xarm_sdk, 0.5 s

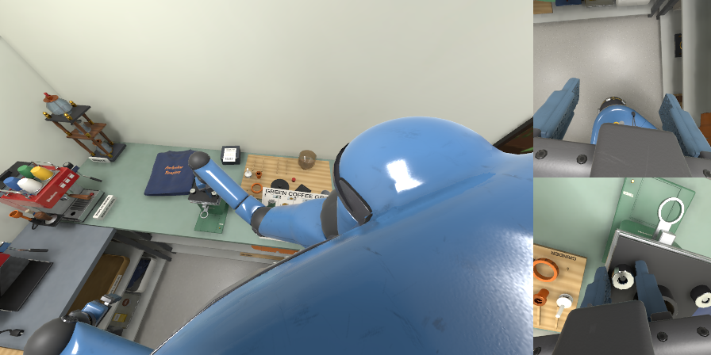R 564 -109 1024, 0 0 -100, 28 96 0, 31. L 376 387 1032, 29 18 -94, 50 -86 -1, 94. Base. Head -38 55. Camera 87 -44 1741, 45 -35 -82, -62 -79 0
right.set_servo_cartesian([564.3, -108.5, 1023.5, 179.8, 0.0, 163.8])
right.set_gripper_position(283)
left.set_servo_cartesian([376.0, 386.7, 1031.9, -179.6, -20.0, 30.0])
left.set_gripper_position(850)
base.move(0.0, 0.0, 0.0)
head.move(-38.0, 55.0)

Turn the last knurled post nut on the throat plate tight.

right.set_servo_cartesian([564.4, -108.4, 1023.7, 179.8, -0.1, 164.7])
right.set_gripper_position(129)
left.set_servo_cartesian([376.1, 386.6, 1031.8, -179.6, -20.0, 30.0])
base.move(0.1, 0.1, 0.0)
